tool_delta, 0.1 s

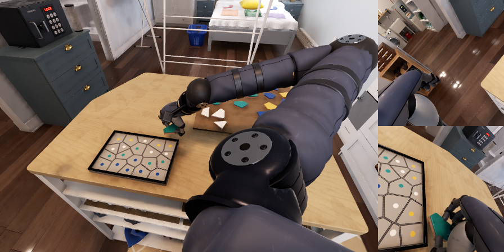R -59 449 439, 0 100 0, -75 0 66, 19, tips 17 23 107, 17 69 108, 6 45 63, -10 42 56, -22 42 51. L -486 264 196, -1 100 0, 88 1 -48, 96, tips 15 12 123, 21 -106 124, 4 -106 125, -13 -107 122, -28 -104 102. Base. Head -61 44. Camera 497, 0 70 72, 100 0 0

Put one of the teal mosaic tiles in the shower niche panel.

R558525500500500508485t500508498i501492497m500499500r500500500l500500500 L500500501500500500500 B500500500 E500500
